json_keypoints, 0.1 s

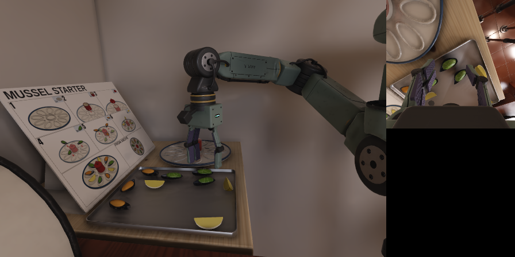R 600 -117 54, 0 0 -100, -86 50 0, 68. Base. Camera 527 411 270, 18 -95 -24, -98 -18 -5
{"arm": {"points": [599.6, -117.1, 173.9, 637.8, -139.2, 53.8, 561.4, -94.6, 53.9]}, "base": [0.0, 0.0, 0.000]}

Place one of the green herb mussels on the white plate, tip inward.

{"arm": {"points": [600.8, -116.4, 173.9, 627.9, -151.2, 53.8, 573.8, -81.2, 53.9]}, "base": [0.0, -0.1, 0.000]}
